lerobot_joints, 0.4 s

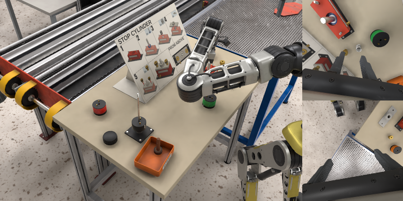R joints 120 19 -93 90 -61 97 -107, 402 -32 1092, 0 0 -100, 0 100 0, 110. L joints -16 75 27 132 78 -112 118, 287 397 926, 3 15 -99, -100 10 -1, 41. Torso joints 361. Base. Camera -681 773 1699, 72 -12 -68, -17 -99 0
{"right_j1.pos": 119.9, "right_j2.pos": 18.8, "right_j3.pos": -92.6, "right_j4.pos": 90.3, "right_j5.pos": -61.5, "right_j6.pos": 96.7, "right_j7.pos": -107.3, "right_grip.pos": 100, "left_j1.pos": -15.6, "left_j2.pos": 75.4, "left_j3.pos": 27.4, "left_j4.pos": 132.4, "left_j5.pos": 78.5, "left_j6.pos": -111.5, "left_j7.pos": 118.2, "left_grip.pos": 37, "t1.pos": 360.7, "forward.pos": 0.0, "left.pos": 0.0, "turn_left.pos": 0.0}

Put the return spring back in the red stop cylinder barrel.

{"right_j1.pos": 119.8, "right_j2.pos": 18.8, "right_j3.pos": -92.7, "right_j4.pos": 90.4, "right_j5.pos": -61.6, "right_j6.pos": 96.6, "right_j7.pos": -107.4, "right_grip.pos": 100, "left_j1.pos": -34.8, "left_j2.pos": 64.9, "left_j3.pos": 42.7, "left_j4.pos": 128.1, "left_j5.pos": 76.0, "left_j6.pos": -106.8, "left_j7.pos": 105.4, "left_grip.pos": 37, "t1.pos": 361.6, "forward.pos": -0.2, "left.pos": 0.0, "turn_left.pos": 0.0}
